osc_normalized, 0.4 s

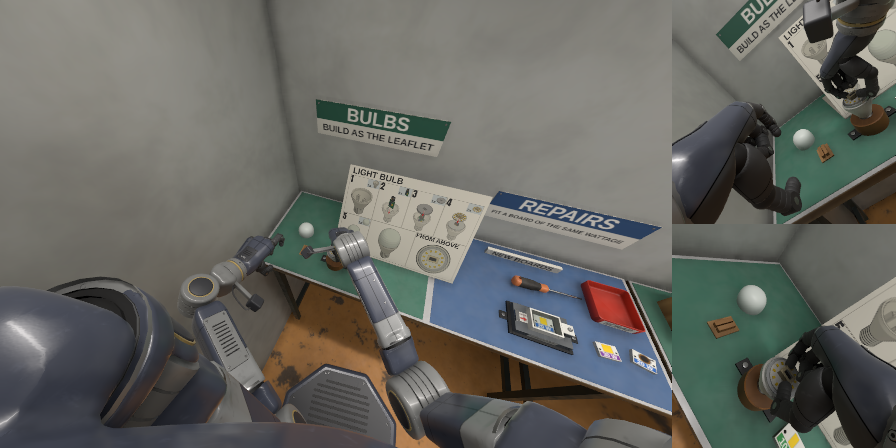R 486 102 72, 4 2 -100, 93 36 4, 6, tips 16 32 102, 18 63 104, 6 43 67, -10 40 59, -21 40 53. L 395 259 140, 46 -11 -88, -86 22 -47, 37, tips 15 -11 113, 15 -82 114, 6 -43 74, -10 -40 66, -21 -39 60. Base. Camera 101 16 705, 62 14 -78, 22 -98 0

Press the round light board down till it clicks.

[-0.003, -0.007, -0.013, 0.000, 0.000, 0.000, 0.76, 0.000, -0.006, 0.005, 0.000, 0.014, 0.004, 0.000, 0.005, 0.020, 0.001, -0.002, 0.017, -0.003, 0.005, 0.009, 0.000, 0.000, 0.000, 0.000, 0.000, 0.000, 0.22, 0.000, 0.000, 0.000, 0.000, 0.000, 0.000, 0.000, 0.000, 0.000, 0.000, 0.000, 0.000, 0.000, 0.000, 0.000, 0.000, 0.000, 0.000]
